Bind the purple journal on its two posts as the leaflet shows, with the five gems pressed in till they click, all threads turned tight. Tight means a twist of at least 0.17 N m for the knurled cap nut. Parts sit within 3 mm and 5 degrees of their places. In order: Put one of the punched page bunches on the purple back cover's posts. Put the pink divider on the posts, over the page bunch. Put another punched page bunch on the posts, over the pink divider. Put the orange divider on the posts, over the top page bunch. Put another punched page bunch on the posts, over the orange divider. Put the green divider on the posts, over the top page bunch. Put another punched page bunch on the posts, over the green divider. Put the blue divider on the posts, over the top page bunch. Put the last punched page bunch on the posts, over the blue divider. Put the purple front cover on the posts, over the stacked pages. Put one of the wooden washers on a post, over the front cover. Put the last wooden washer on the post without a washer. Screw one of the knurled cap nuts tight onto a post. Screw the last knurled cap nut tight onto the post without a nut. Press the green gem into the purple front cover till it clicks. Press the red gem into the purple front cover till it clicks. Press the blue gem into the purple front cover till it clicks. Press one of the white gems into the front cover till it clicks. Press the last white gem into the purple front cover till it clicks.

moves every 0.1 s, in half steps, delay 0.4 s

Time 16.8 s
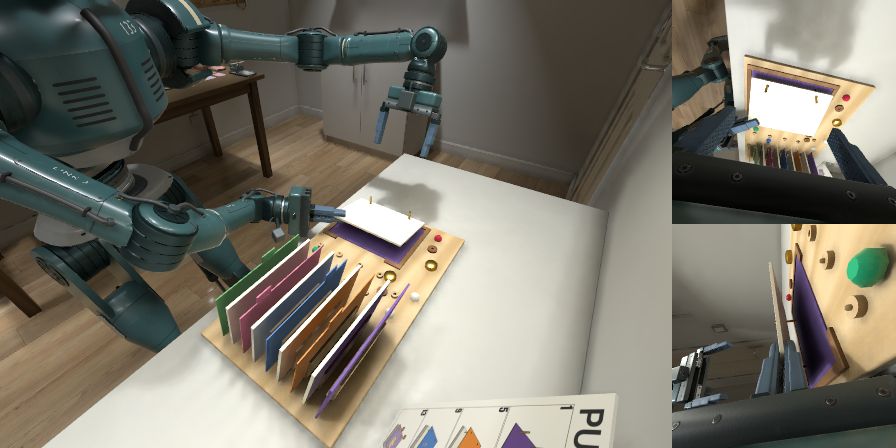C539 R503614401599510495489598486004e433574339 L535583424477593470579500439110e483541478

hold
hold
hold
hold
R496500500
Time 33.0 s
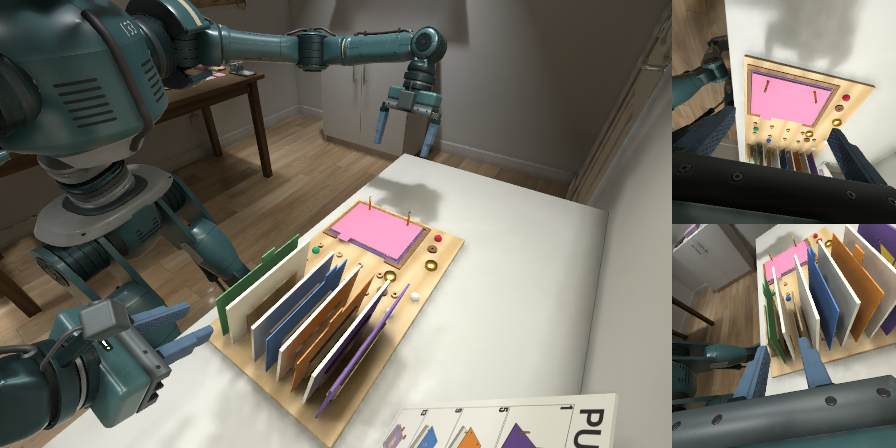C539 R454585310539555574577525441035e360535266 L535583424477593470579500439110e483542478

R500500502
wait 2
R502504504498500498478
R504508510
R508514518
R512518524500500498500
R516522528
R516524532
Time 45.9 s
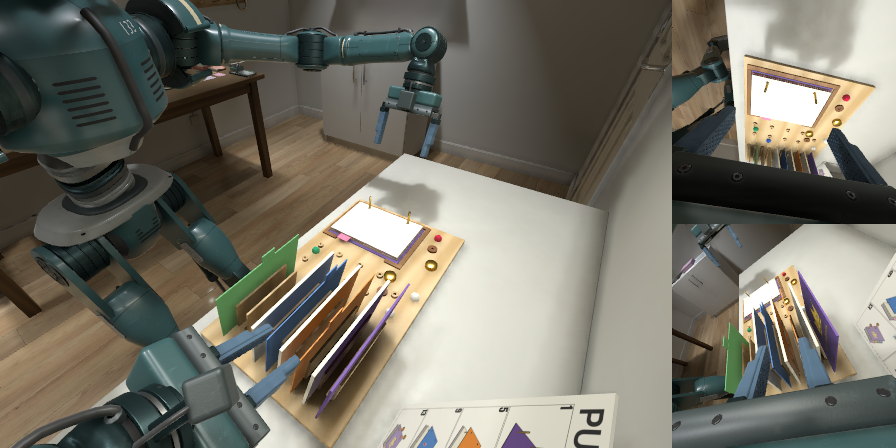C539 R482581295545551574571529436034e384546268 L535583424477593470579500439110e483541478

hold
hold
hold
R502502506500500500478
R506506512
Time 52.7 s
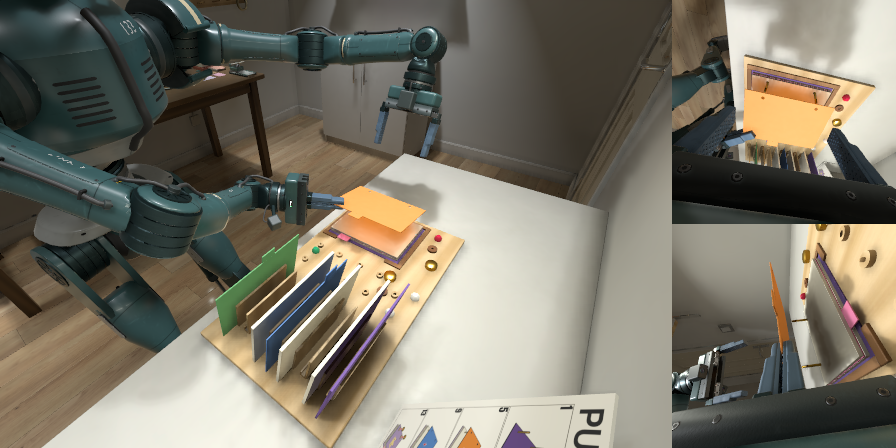C539 R502605401600509495491599488001e438567337 L535583424477593470579500439110e483541478

hold
R500500498
R500502498502500500500
R502506500
R502510500502502500500
R500510500
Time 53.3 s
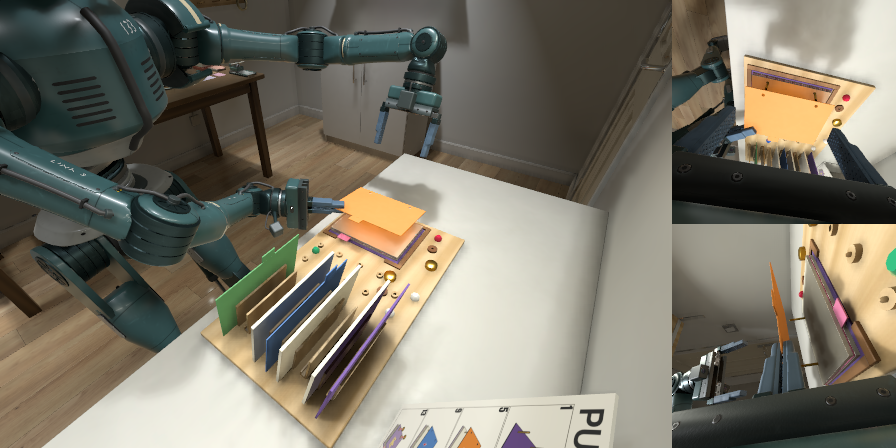C539 R502607401600506496493599491001e436569337 L535583424477593470579500439110e483541478

R498512500498500500500e492514500
R500516502496500502500e488518500
R500516502492500506500e490514502
R500516502490500506500
R502518500492500506500
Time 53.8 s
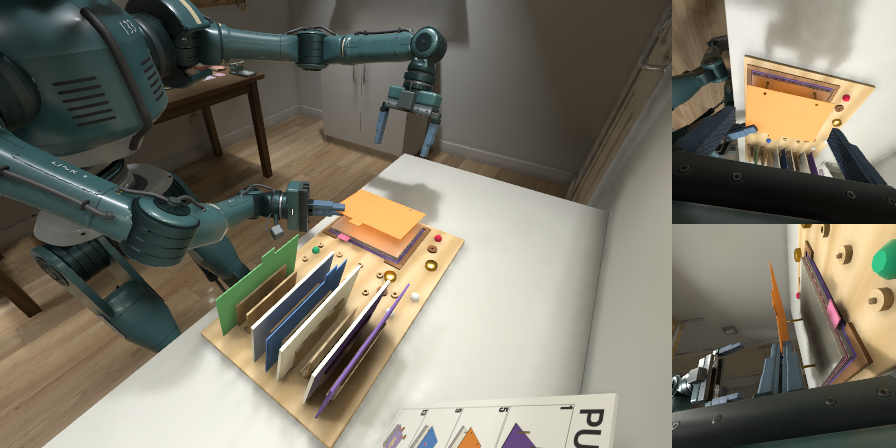C539 R502609401600507495493599492001e435570338 L535583424477593470579500439110e483541478

R502514502494500506500
R500506502496500504500
R500502500
hold
hold
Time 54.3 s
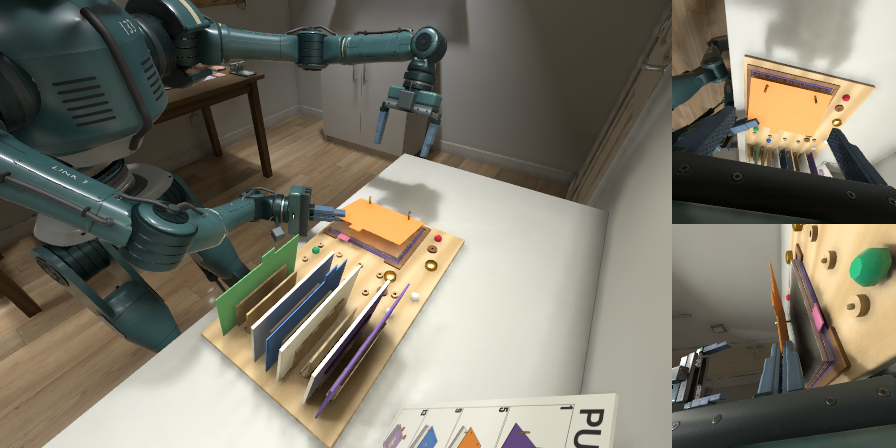C539 R503614401599511494488598485001e433574339 L535583424477593470579500439110e483541478

R500500500500500500521
hold
hold
hold
hold
hold
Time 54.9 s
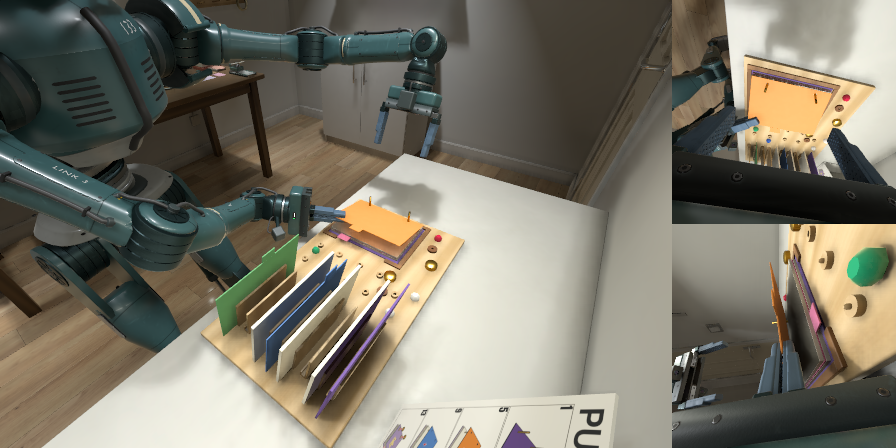C539 R503614401599513494487598484001e433574339 L535583424477593470579500439110e483541478

R496500500
R490500500
R482500500
R472500502
R466494502
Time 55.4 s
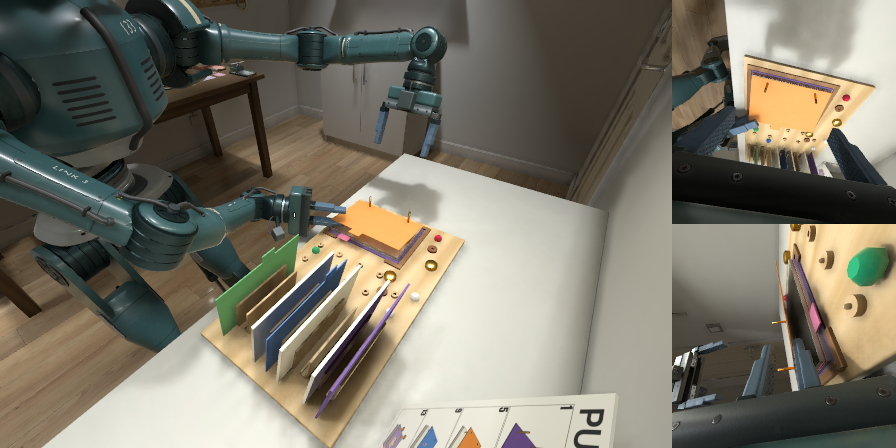C539 R503614401599513494487598484022e433574339 L535583424477593470579500439110e483541478

R464484500498500500500
R476454498496500502500e514480482
R494412496492498506500e528454472
R504386486488496506500e534436458
R506380470484490504500e530424440
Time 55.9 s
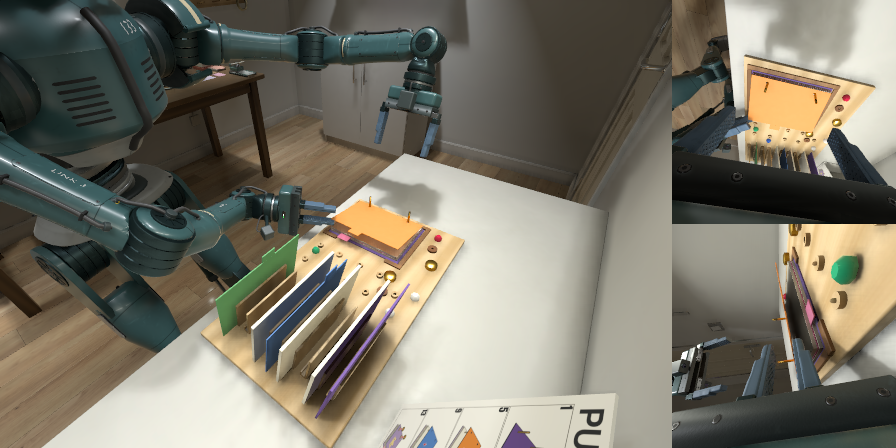C539 R496613402599513494487598484022e432575337 L535583424477593470579500439110e483541478

R502394446478480502500e516414408
R496416416472468500500e494398372
R492436396468462496500e466388350
R490448386468458494500e434380346
R484458388468456496500
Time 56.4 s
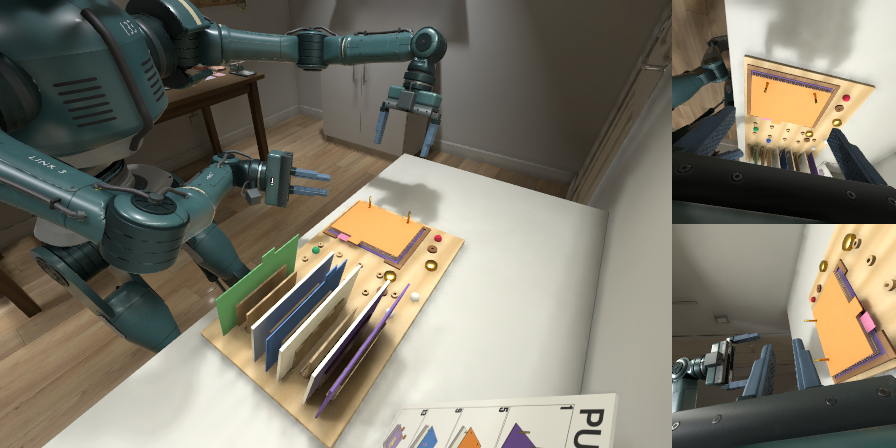C539 R494587397599517499484595472022e439562327 L535583424477593470579500439110e483541478

R480466394468458496500
R478474402470460496500
R476484410472462496500
R472490416474462496500
R470496422476464498500
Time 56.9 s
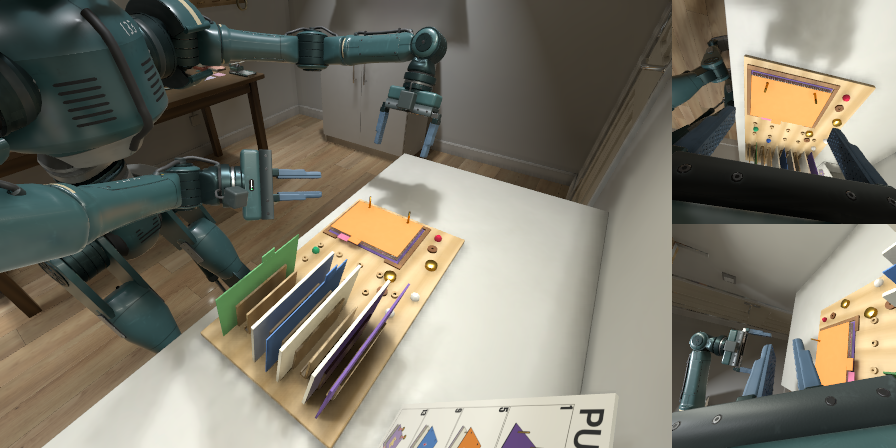C539 R491571368593517531504581441022e426531289 L535583424477593470579500439110e483541478

R472502436478468498500
R480506456484476498500
R486508464486484498500
R486506466486486500500
R478508450482478498500
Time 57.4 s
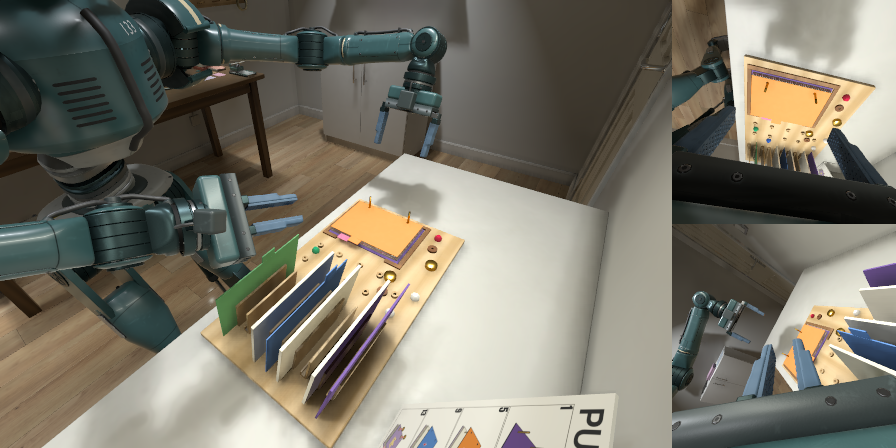C539 R483568344579525556530563428022e391523268 L534583424477593470579500439110e483541478

R468512428476468496500
R458520412472460496500
R454532406468456494500
R458546410470458494500
R462556418472462496500
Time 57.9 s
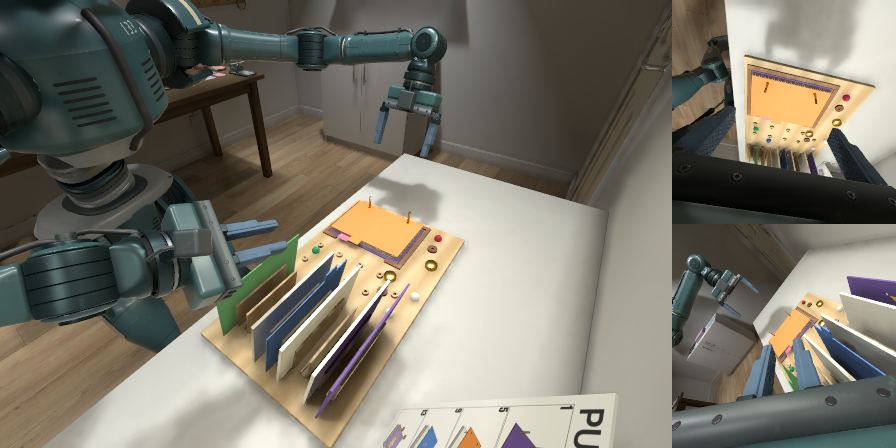C539 R478570331568535565545550426022e374538266 L535583424477593470579500439110e483541478

R472550438478470498500
R482534460486480498500
R492518482492490500500
R498508494
hold
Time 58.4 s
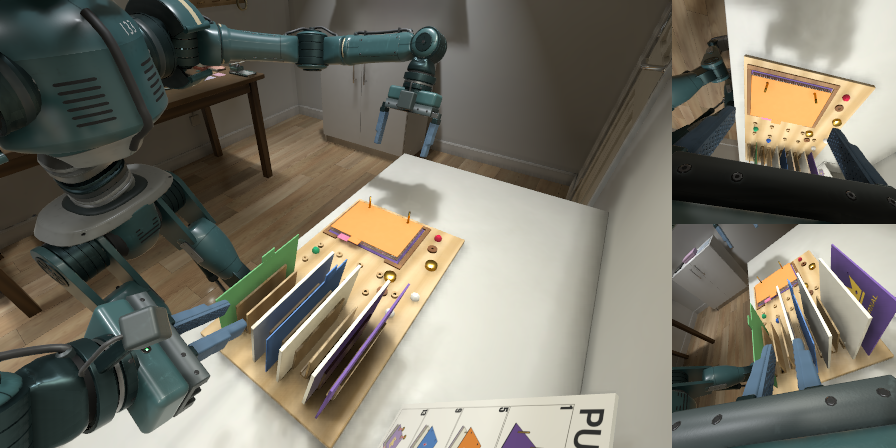C539 R466582306543552573573528437022e368540266 L535583424477593470579500439110e483541478

hold
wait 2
R502502504500500498491
R506506510
R510514518
R514520524500500498500
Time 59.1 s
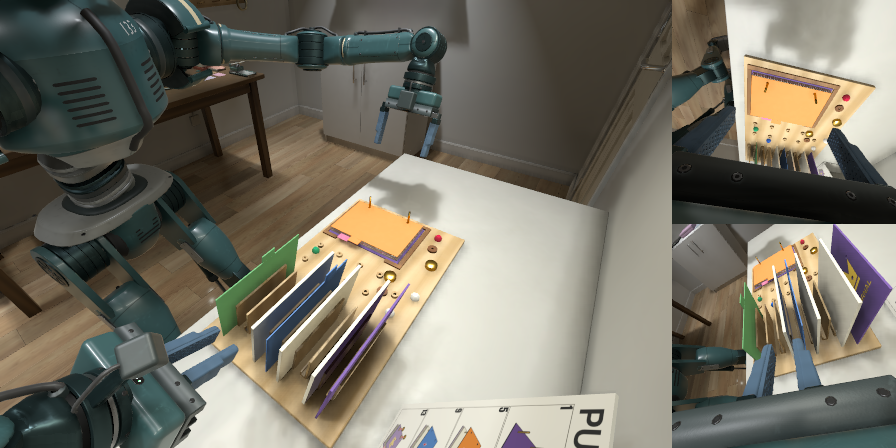C539 R464585303538556573577525441022e369541266 L535583424477593470579500439110e483541478

R516522530
R516522530500500498500
R516524530e520506502
R516524532
R516522530
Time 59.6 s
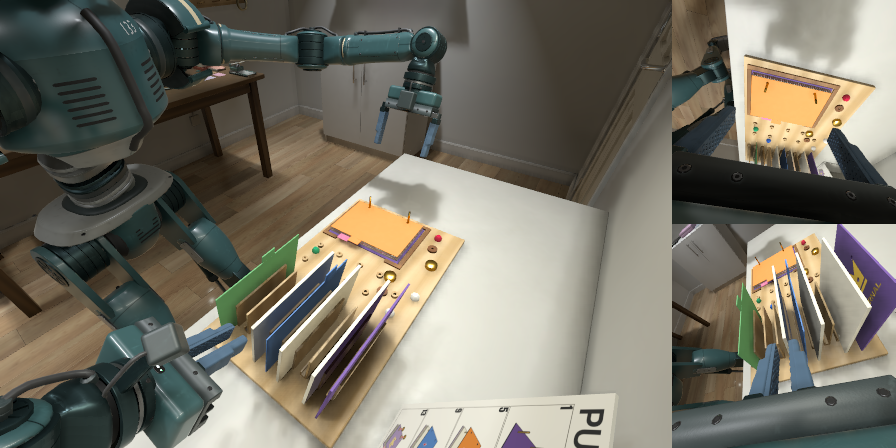C539 R467589307539555574577523441013e371543266 L535583424477593470579500439110e483541478

R514520526
R510516520
R506510512
R504504506
hold
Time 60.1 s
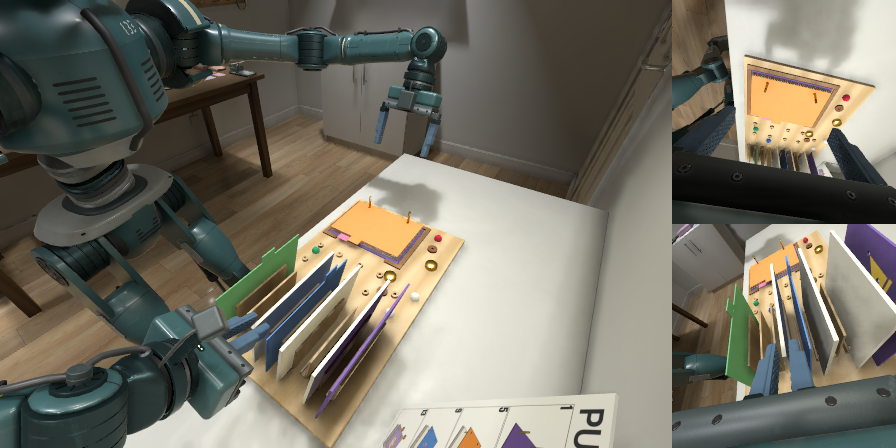C539 R471595316540555574578523441013e377546267 L535583424477593470579500439110e483541478

R500500500
hold
R500500500500500500487
R500500500
hold
hold
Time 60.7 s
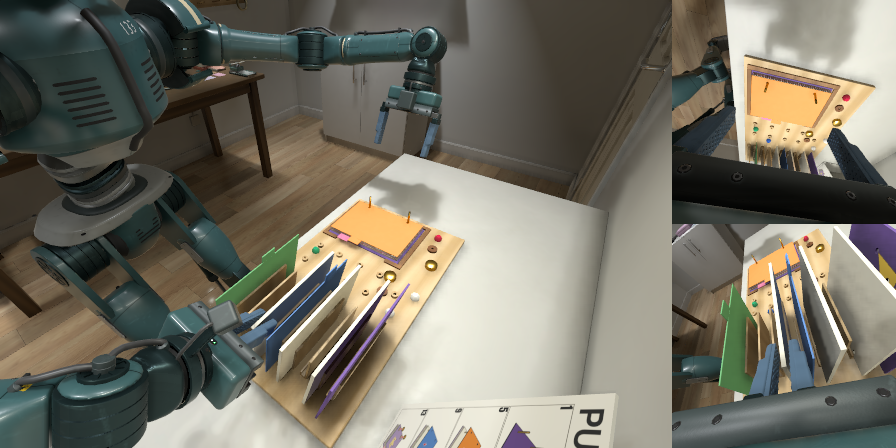C539 R473597318540555574578523441013e379547268 L535583424477593470579500439110e483541478

hold
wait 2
Re506480496
Re510466494
Re512470496
R500500498e510470496
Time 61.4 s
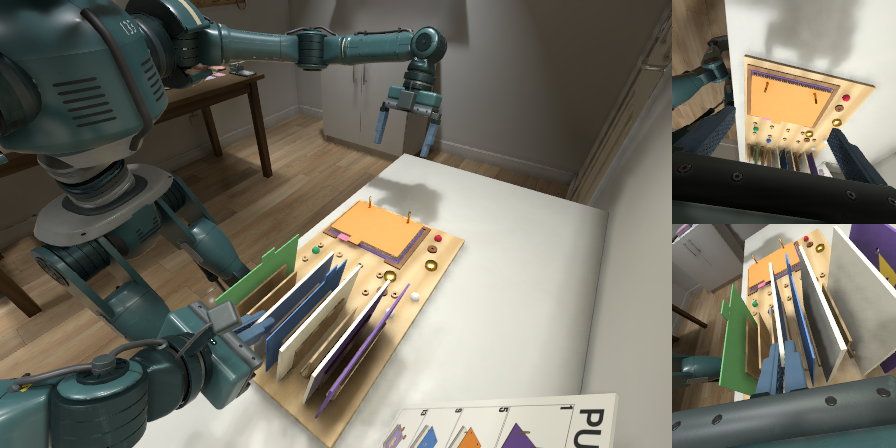C539 R473597318540555574578523441004e379547268 L535583424477593470579500439110e483541478

Re510466496
Re512470498
Re514472500
Re516470500
Re514470500
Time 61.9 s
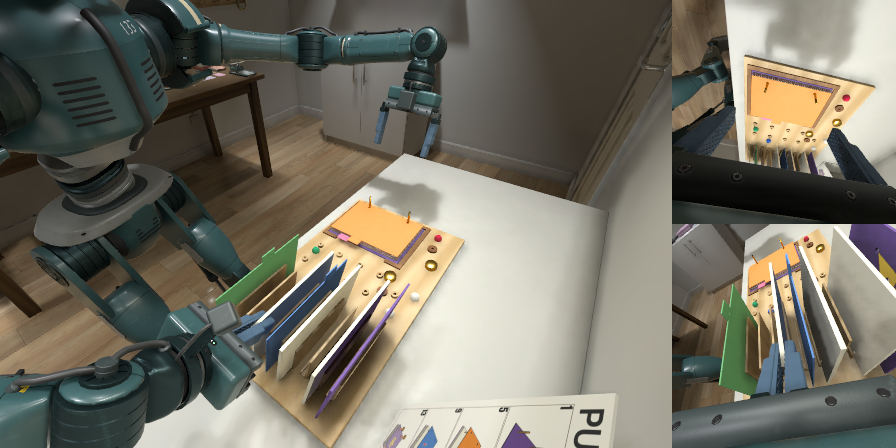C539 R473597318540554574578523442004e381540267 L534583424477593470579500439110e483541478

R500500498e512472500
R502492498e506474500
R504482498
R510460502
R520444510
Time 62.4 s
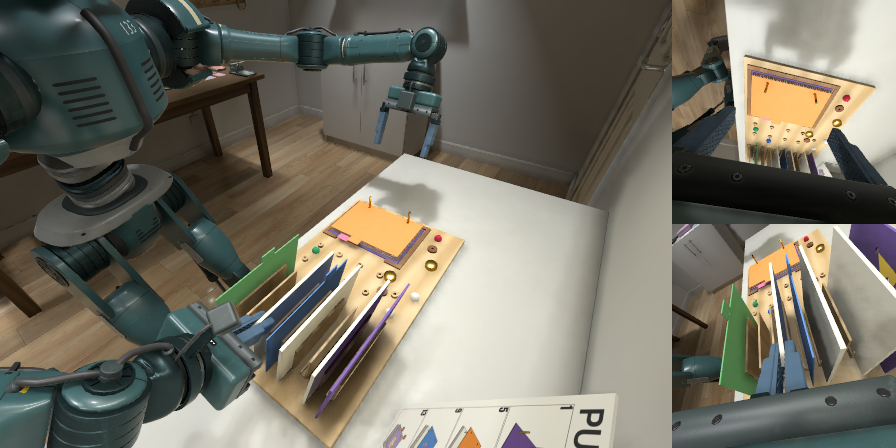C539 R473597318539555574578523442004e385532267 L535583424477593470579500439110e483541478

R540442536
R560448562500500500500
R572450578
R576452580e582468534
R576454582
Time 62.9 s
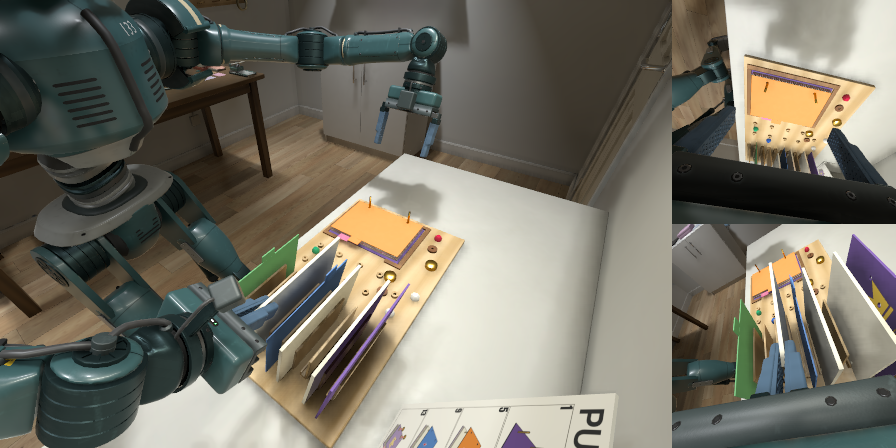C539 R476587320540555573578523441004e386526267 L534583424477593470579500439110e483541478

R574456582
R570460586504508500500
R562468588510518500500
R536488578520532502500
R510504562526542504500
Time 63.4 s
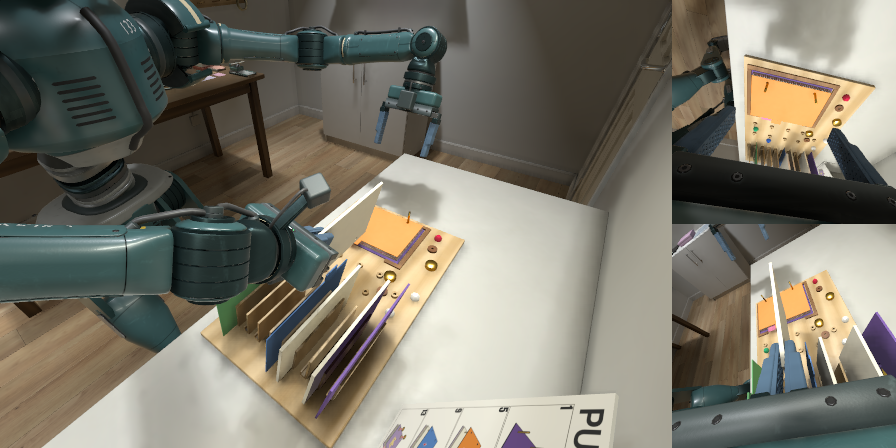C539 R496574342539555574578523442004e406518275 L535583424477593470579500439110e483541478

R498512542522538504500
R496512528516528502500
R496508516512516502500
R498504510508510500500
R498502508506508500500
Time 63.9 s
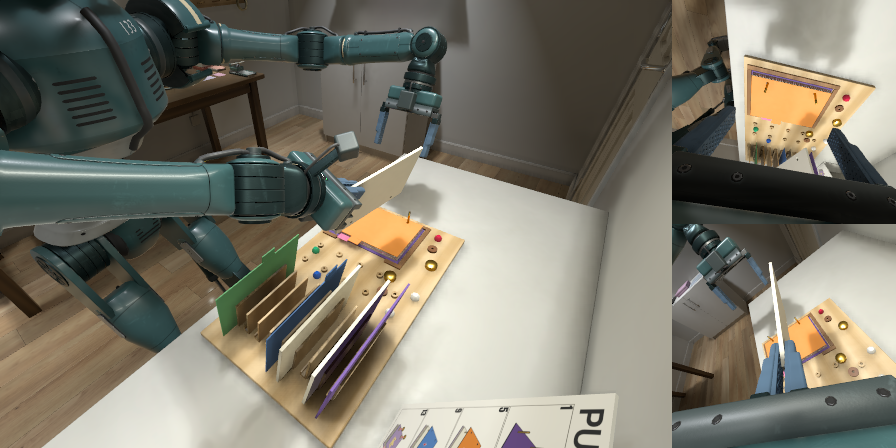C539 R507569363556545569560534428004e419516284 L535583424477593470579500439110e483541478

R498504512506510502500
R498508520510518502500
R496510526514524502500e510532504
R494512534518530502500e516550510
R494514538522536502500e524556518
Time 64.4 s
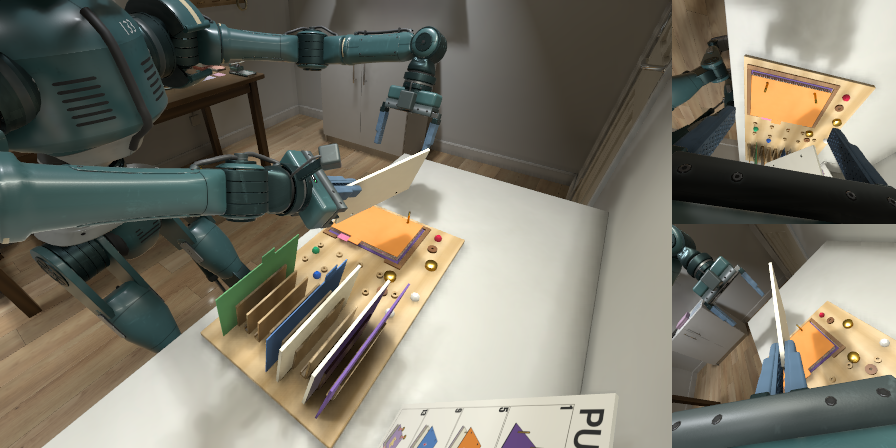C539 R506571367565540564549542424004e420518284 L535583424477593470579500439110e483541478

R494518546526544502500
R492518550530548504500
R490522552532550504500
R492522552532554504500
R490524554532556504500
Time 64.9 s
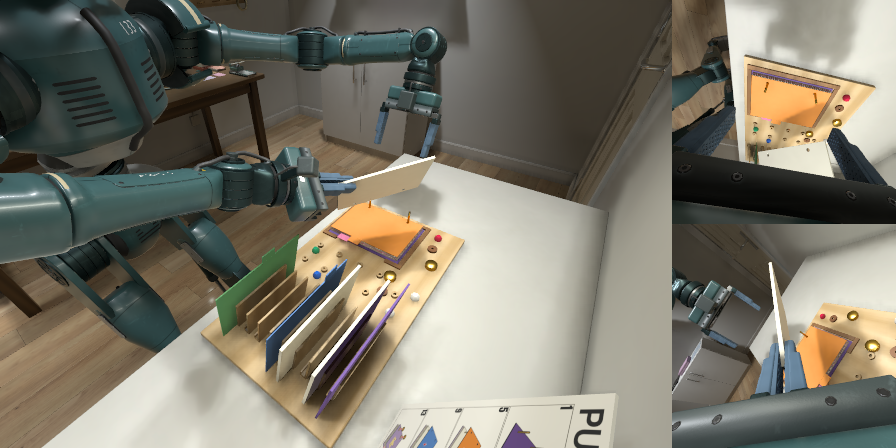C539 R505574375581532549525556421004e424527287 L535583424477593470579500439110e483541478

R488526552532554502500e530584610
R490526542528542500500
R492526532524530498500
R494526522520520496500
R498526518518514494500
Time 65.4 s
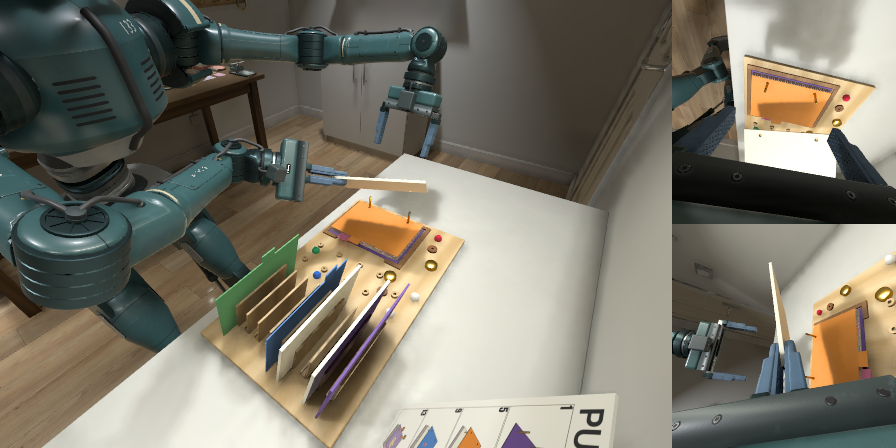C539 R503581390595527512485579440004e435552307 L535583424477593470579500439110e483541478

R500542518522510490500
R502558520528508484500
R502566516530504480500e474546528
R504564514530502478500e476538526
R504550508522500484500
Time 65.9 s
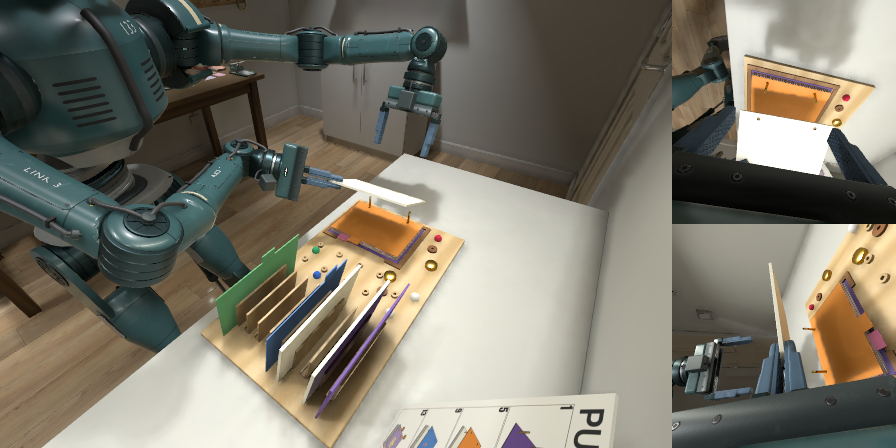C539 R501589398597524495476590464004e436566326 L535583424477593470579500439110e483541478

R502532506514500490500
R500514502
R498504500502500498500
R500500500
hold
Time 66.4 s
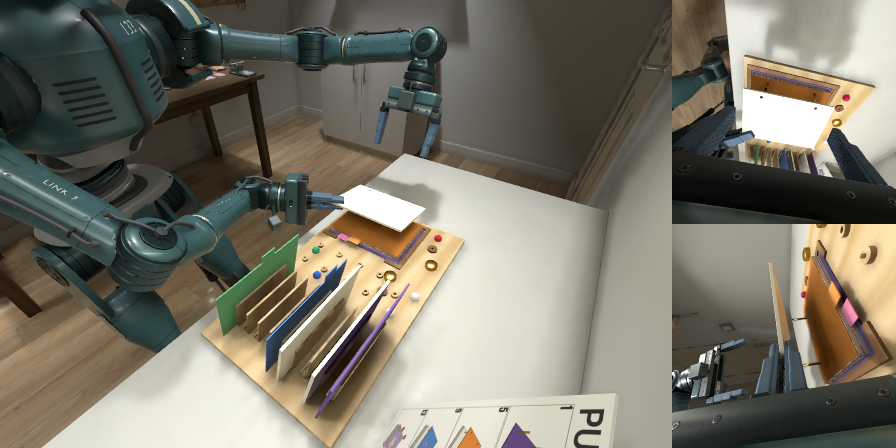C539 R502605401600508496491599488004e430578334 L535583424477593470579500439110e483541478

hold
R502500498
R502500498500502500500
R502504496
R502508496498502500500
R502510496
